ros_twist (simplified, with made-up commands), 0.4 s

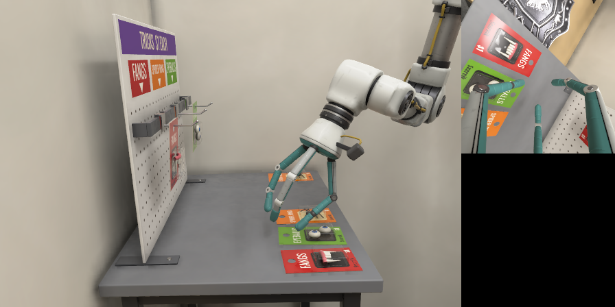R 530 -125 889, 55 0 -84, 80 -29 52, 68, tips 0 -40 199, 35 20 200, -35 20 200. Base. Camera 808 487 1192, -28 -93 -25, -95 30 -5

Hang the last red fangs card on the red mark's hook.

twist: {linear: {x: -0.095, y: 0.118, z: -0.018}, angular: {x: -0.06, y: 0.66, z: -0.06}}
gripper: {position: 0.068}
thumb: {thumb_x: 0.000, thumb_y: 0.000, thumb_z: 0.000}
index: {index_x: 0.000, index_y: 0.000, index_z: 0.000}
middle: {middle_x: 0.000, middle_y: 0.000, middle_z: 0.000}
cmd_vel: {linear: {x: 0.000, y: 0.000}, angular: {z: 0.000}}
